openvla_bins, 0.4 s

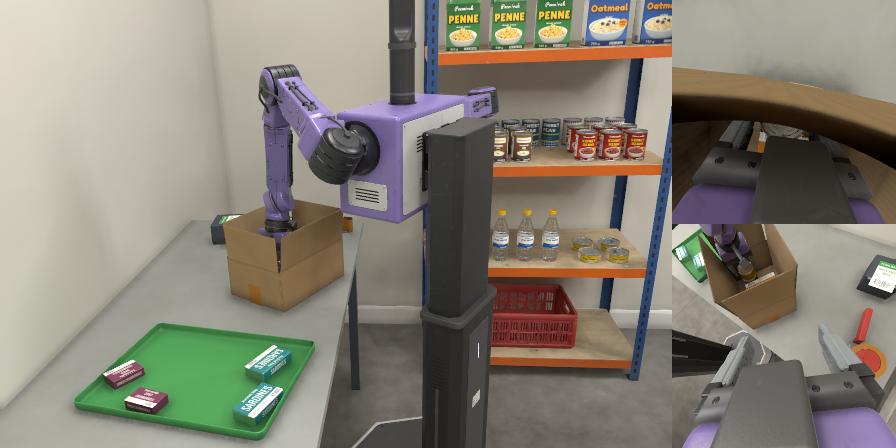R 32 -193 1896, -55 81 -18, -61 -25 75, 94. L -181 139 1638, -11 98 14, -80 -17 57, 74. Base. Camera 777, -4 -94 -35

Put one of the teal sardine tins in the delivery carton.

124 130 123 126 128 129 254 124 43 95 129 129 125 200 128 128 128
